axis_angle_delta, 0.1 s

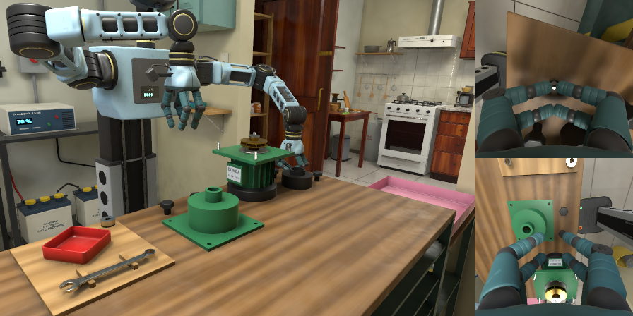R 445 -172 1125, 1 0 -100, -99 10 -1, 25, tips 19 -21 131, 19 21 131, -19 21 131, -19 -21 131. L 443 350 882, -1 0 -100, 98 18 -1, 3, tips 19 10 109, 19 -10 108, -19 -6 108, -19 6 108. Base. Camera 1072 -701 1253, -63 74 -25, 76 65 3

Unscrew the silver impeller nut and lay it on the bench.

right position: 0.0 0.0 0.0; rotation: 0.99 -0.08 0.09 0.1; thumb: 0.0 0.0 0.0; index: 0.0 0.0 0.0; middle: 0.0 0.0 0.0; ring: 0.0 0.0 0.0
left position: 0.0 -0.1 -0.6; rotation: 0.19 -0.98 -0.08 0.4; gripper: 0.0; thumb: 0.0 -0.2 -0.2; index: 0.0 0.4 -0.2; middle: 0.0 0.4 -0.3; ring: 0.0 -0.3 -0.2
base: 0.0 0.0 0.0
